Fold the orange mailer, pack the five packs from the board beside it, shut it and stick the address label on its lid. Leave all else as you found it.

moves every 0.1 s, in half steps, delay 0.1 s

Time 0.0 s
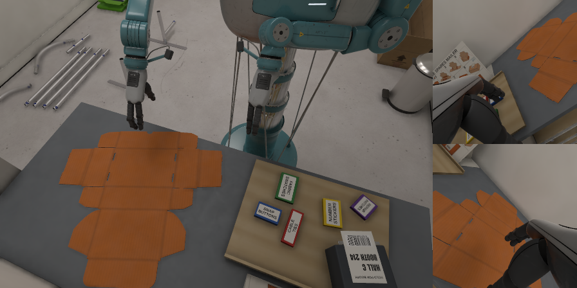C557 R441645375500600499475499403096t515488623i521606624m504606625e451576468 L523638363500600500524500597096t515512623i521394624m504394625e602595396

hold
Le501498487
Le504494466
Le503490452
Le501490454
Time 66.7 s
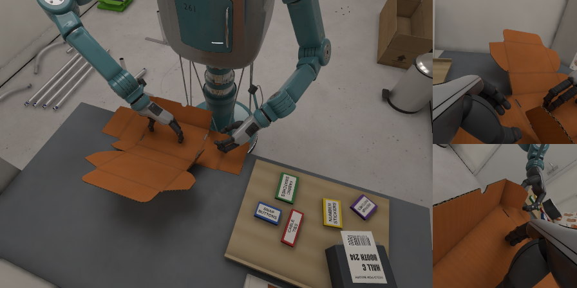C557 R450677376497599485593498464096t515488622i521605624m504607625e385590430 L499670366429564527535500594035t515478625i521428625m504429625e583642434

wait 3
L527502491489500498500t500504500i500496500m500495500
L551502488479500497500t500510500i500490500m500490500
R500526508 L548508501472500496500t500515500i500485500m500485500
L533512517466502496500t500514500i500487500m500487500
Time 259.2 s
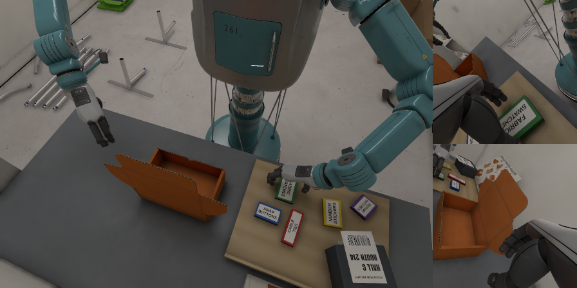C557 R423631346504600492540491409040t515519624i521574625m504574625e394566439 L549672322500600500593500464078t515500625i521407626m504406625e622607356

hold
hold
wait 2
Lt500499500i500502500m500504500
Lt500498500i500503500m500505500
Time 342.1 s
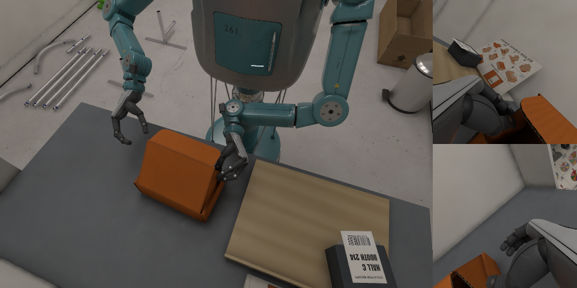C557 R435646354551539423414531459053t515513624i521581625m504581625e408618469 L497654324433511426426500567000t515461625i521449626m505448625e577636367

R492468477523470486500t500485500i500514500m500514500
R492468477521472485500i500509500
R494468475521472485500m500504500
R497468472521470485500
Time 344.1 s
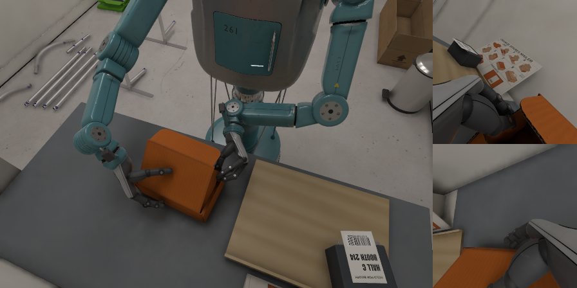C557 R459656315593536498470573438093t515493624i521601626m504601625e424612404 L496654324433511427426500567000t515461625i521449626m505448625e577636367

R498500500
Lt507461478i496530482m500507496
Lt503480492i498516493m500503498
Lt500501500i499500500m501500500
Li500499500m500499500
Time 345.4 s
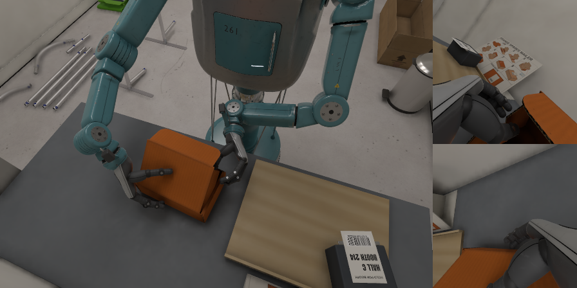C557 R458656315593536498470573439093t516493624i521601626m504601625e424612404 L496655324433512427427500568027t515474624i521431625m505432625e577636367

hold
L516496515501502498500
L540492540503508495500
L553486539506516490500
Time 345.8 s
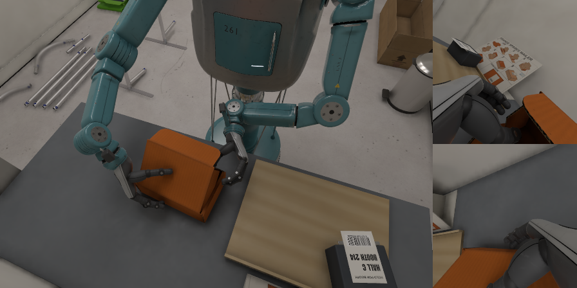C557 R458656315593536498470573439093t516493624i521601626m504601625e424612404 L497655325432513428427500568035t515479624i521428625m505428625e579636367

Rt499501500 L549478515509522486500e580468472
L540472494510528481500e581452460
L536472489512530481500e581446462
Rt498500500 L530468495512528481500e572446468
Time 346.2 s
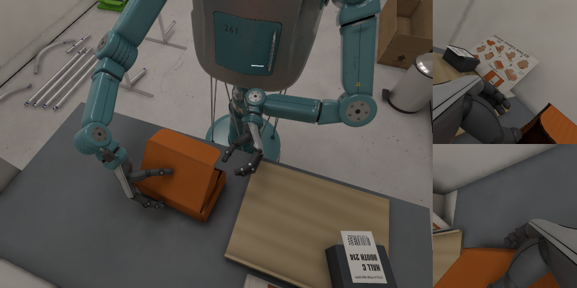C557 R459656315593536498470573439093t516493624i521601626m504601625e424612404 L507651330424524440439503579035t515479624i521428625m505428625e595631362

Rt498501500 L517458504510528481500e557444472
L494448518510528481500e528452473
L467438535510528483500e492466469
L441444543509522486500e452488471
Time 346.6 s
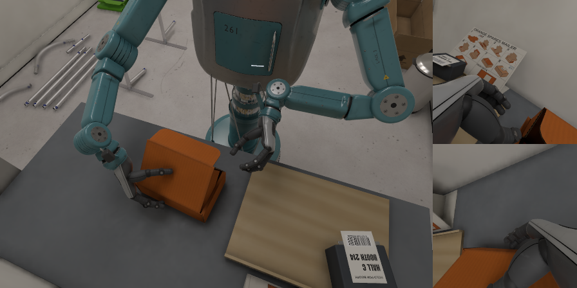C557 R459656315593536498470573439093t516493624i521601626m504601625e424612404 L509641333418542462459503591035t515479624i521428625m505428625e606618354

L422464544506514490500e417508479
Rt498501500 L409480541505510495500e401522491
L407486539503508495500e401540516
L407486539501506496500e405554540
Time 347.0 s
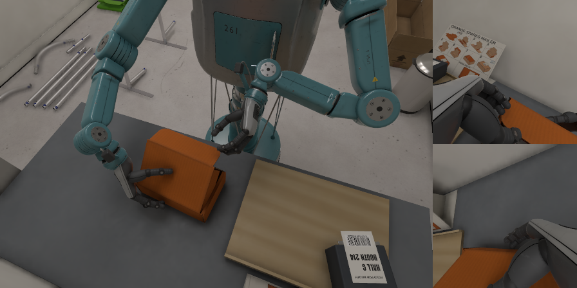C557 R459656315593536498470573439093t516492624i521601626m504601625e424612404 L495635341417548472469501595035t515479624i521428625m505428625e592620351

L409486541503506495500e406558556
Rt497501501 L433490531e431542546
L470496513500502500500e470518522
hold
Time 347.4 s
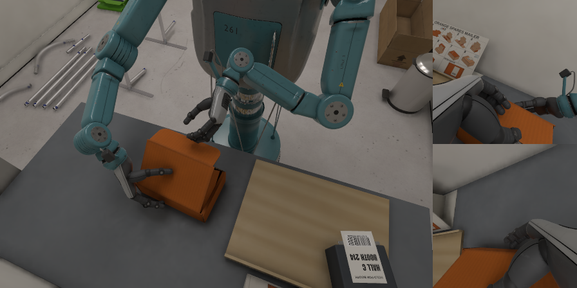C557 R458656315593536498470573439093t516492624i521601626m504601625e424612404 L476632349418552476472500596035t515479624i521428625m505428625e573631360

hold
L500502500
R499502504496502501500 L496516499e506514515
R500502508494502501500t499501500 L496532499e509526531
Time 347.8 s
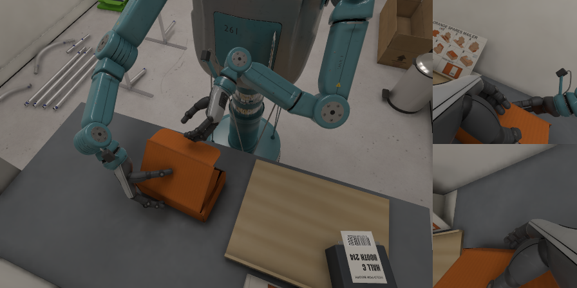C557 R459656315593536498470573439093t514493624i521601626m504601625e424612404 L476632350417551477473500596035t515479624i521428625m505428625e572631361

R503504512491502504500 L494540499500500502500
R504504507489500507500t498502500 L494540499499500504500
R504506507487500507500t498501499 L495542497498500507500m499499501
R503506505487500505500 L497542495498500509500
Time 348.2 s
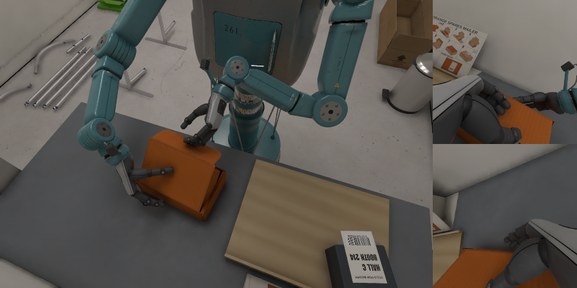C557 R459657316592539495468569435093t516493624i521601626m504601625e421614408 L475640349417550476473500596035t515479624i521428625m505429625e574635366

R503506505487500505500t497500498 L496542493498500509500
R503506505485500508500t496496497 L495542489499500506500m500498501
R501504506485500508500t496495498 L495540489499500504500
R503506505487500505500 L497540495m500497501
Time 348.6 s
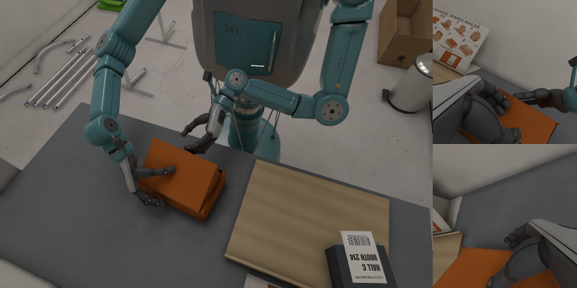C557 R459658317590542491464560429093t515493622i521601626m504601625e419616412 L474648348414545475473500596035t515479624i521428625m504430625e577638369

R503506505487500507500t497497499 L500540502500502502500
R503506505487500507500t500506503i500496501m500497500 L504536507i500500501m500497501
R503504503t501517505i500489502m500493500 L503524505m500497500
Rt501527505i500483503m500490501
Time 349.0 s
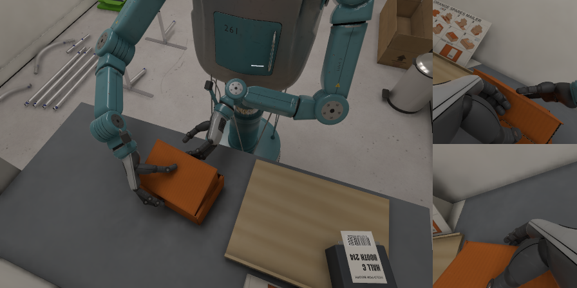C557 R460659318588546487462552423096t514490623i521600626m504601625e418618416 L474656349413544476473500596035t515479624i521429625m504429626e579639371

Rt500523503i500488502
Rt498512501i500494500m500492500
Rt497500500i500499499m500496500 Li500498500
Rt496496499i500501499 L502496500
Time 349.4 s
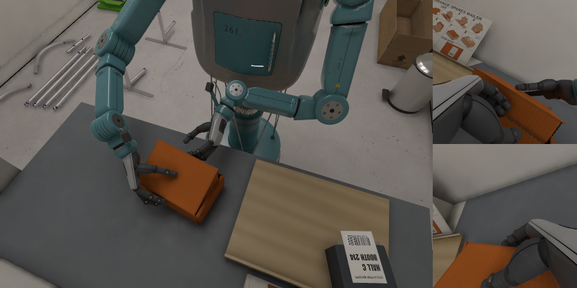C557 R460659318588546486461551423069t519509628i521590628m504597626e418618416 L474657349413544476473500596034t515479624i521430625m504428625e579640372

Rt496494499i500503499m500498500 L522488505e519496493
R500502502498500500500t496492499i500504499 L547480509e541494490
R495504505493508504500t497492499i500505500m500503500 L562474491e560486483
R490508509484514510500t498489498i500508499m500505500 L565474464m500501500e566476476
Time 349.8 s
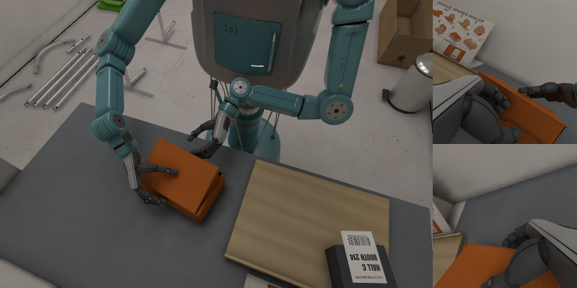C557 R460659318588546486462551423075t517503627i521592627m504595626e418619417 L479655350413544476473500596036t515479624i521428625m504427625e584639371

R494512510477512514500t497490497m500505500 L563474448e569466471
R500518510471506517500t495492497i500504499 L564474443e570462473
R504518507467502518500t493496498 L564472443i500501500m500501500e570460475
R504518507469500518500t492497499 L564472443e569456479
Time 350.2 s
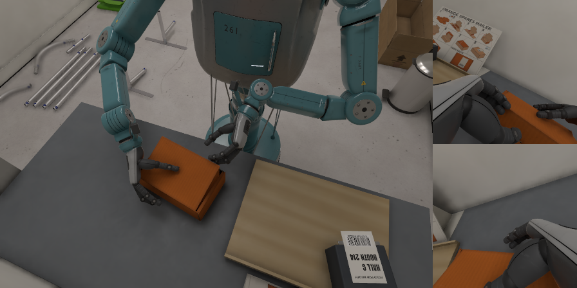C557 R458661319582550472452534419093t520492624i521600626m504600626e416621424 L493650341413544476473500596036t515479624i521428625m504428625e599632365

R503512505479500513500t492498499 L563474446e568452483
R502502501t492500500 L561474448e563450489
R499468496 L541484465
R492430492499498502500t494501500 L515494486
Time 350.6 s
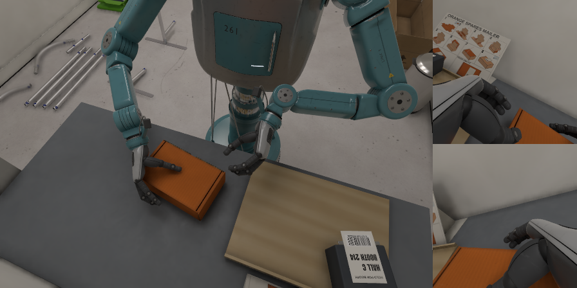C557 R459663320578552464449518416096t516490624i521601626m504600626e417625428 L507644329413544476473500596035t515479624i521429625m504428625e613622362

R484420502497494513500t500502501
R479438515498490525500t504503501
R481462525497488532500
R482480529495488532500
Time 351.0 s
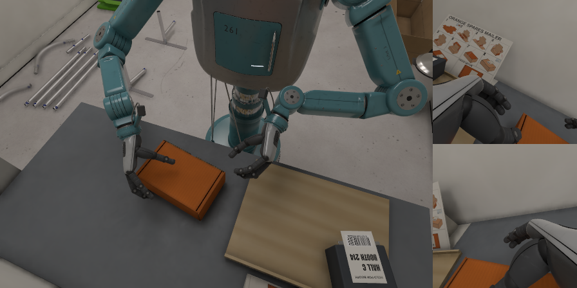C557 R456649321573559466451512414094t512492624i521601626m504600626e412619429 L509643327413544476473500596035t515479624i521429625m504428625e615621361

R481488531495488532500
R481490533495488532500
R481490533495488532500
R481490533496488534500
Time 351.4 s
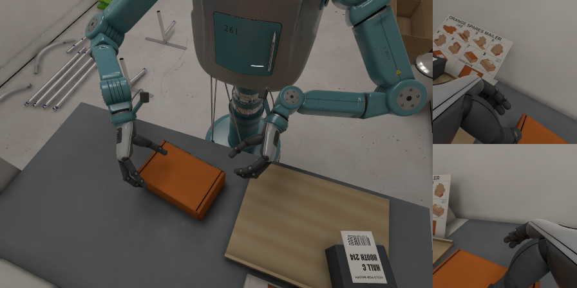C557 R451646328560574470457497410092t515493624i521601626m504600626e407615433 L509643327413544476473500596035t515479624i521429625m504428625e615621361

R483490533496488534500
R483492533498488533500
R483492533497488532500
R481492533495486532500e481472523
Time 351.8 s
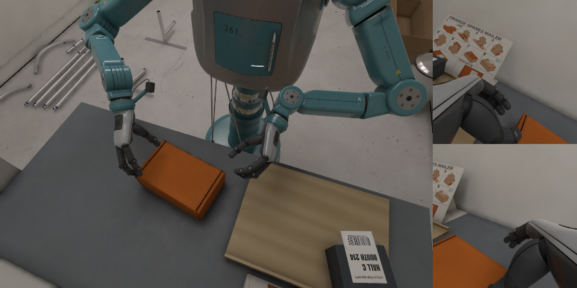C557 R447645335542586471468485407092t515493624i521601626m504600626e403611438 L509643327413544476473500596035t515479624i521429625m504428625e615621361

R481492533496486534500e483472523
R483492533496488534500e487476522
R483492533497488532500
R483494533497488532500
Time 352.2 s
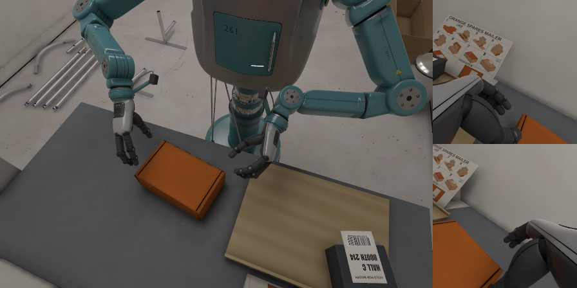C557 R442643342523593471481475405092t515493624i521601626m504600626e399605443 L509643327413544476473500596035t515479624i521429625m504428625e615621361

R483494533496488534500
R483494533495488532500
R489496521499492521500
hold
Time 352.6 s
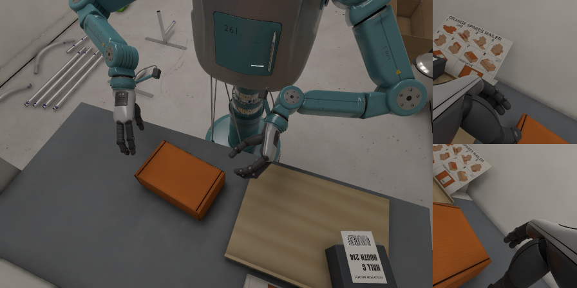C557 R437642350501595469498469405092t515493624i521601626m504600626e397601449 L509643327413544476473500596035t515479624i521429625m504428625e615621361

R500500500500500500500
hold
hold
L529496491491496488500t500498500i500501500m500501500
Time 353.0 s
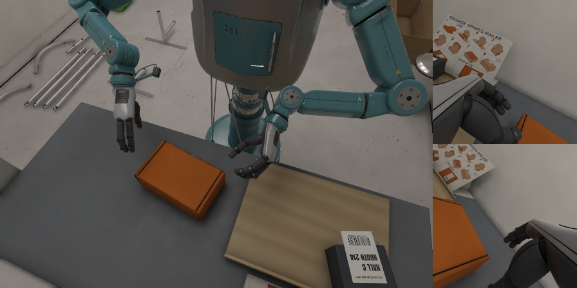C557 R437642350500595469499469405092t515493624i521601626m504600626e397601449 L509643327413544476473500596035t515479624i521429625m504428625e615621361

L555492482482492476500t500495499i500503499m500502499
L567490478478490470500t500499500i500501500m500501500
L567492478478490470500
L567492478478492470500
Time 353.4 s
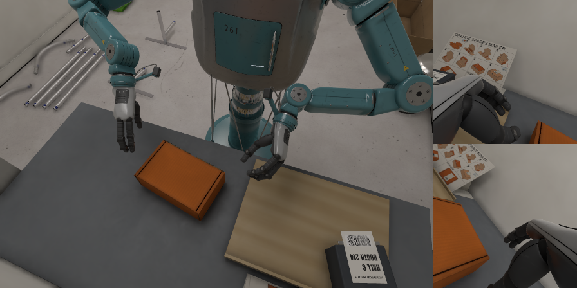C557 R437641350500595469499469405092t515493624i521601626m504600626e397601449 L518642324422553467470514594030t515476624i521431625m504430625e620617362

L565492480478492470500
L565492478478490470500
L565492478478490470500
L565492478478490470500
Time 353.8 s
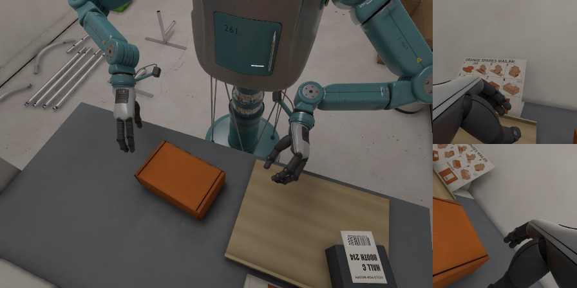C557 R437642350500595469499469405092t515493624i521601626m504600626e397601449 L533641319437562453469536588032t515477624i521430625m504429625e628611364

L565494478478490470500
L565494478478490470500
L567494478478490470500e524468506
L567494478478490470500e525468508
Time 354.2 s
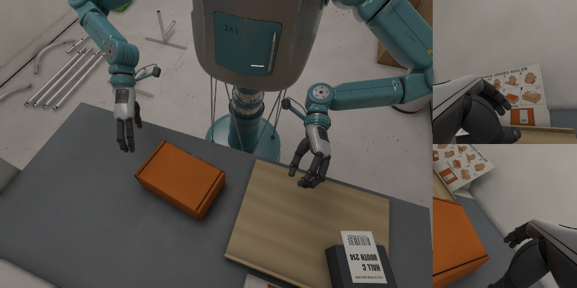C557 R437642350500595469499469405092t515493624i521601626m504600626e397601449 L550639313458565437475558578032t515477624i521430625m504429625e635604366

L565494478478492470500
L565494478478490470500
L567494478478490470500
L565496478480490470500
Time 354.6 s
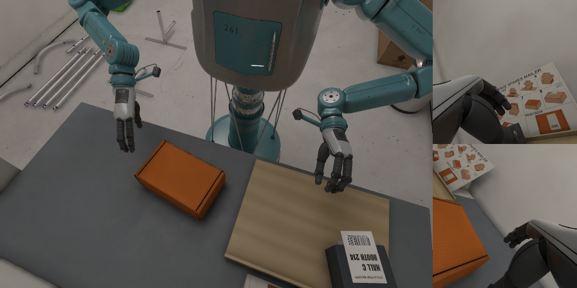C557 R437641350500595469499469405092t515493624i521601626m504600626e397600449 L563638309474562426483572567032t515477624i521430625m504429625e638600369

L564498476478490470500
L562512475479492472500
L558532476480492476500
L536564477486494485500
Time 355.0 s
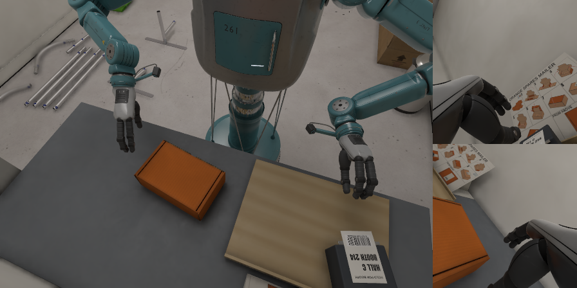C557 R437642350500595469499469405092t515493624i521601626m504600626e397600449 L579639303494553415498585553032t515477624i521430625m504429625e642597372

L513588478492498494500
L500588465496500499500
L497572455e458548479
L498540467498498500500
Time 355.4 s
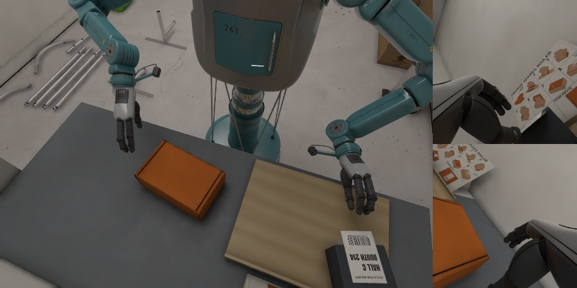C557 R437642350500595469499469405092t515493624i521601626m504600626e397601449 L582653297498547412501588547032t515477624i521430625m504429625e636606370

hold
L500500500
L502500501502500500500
hold
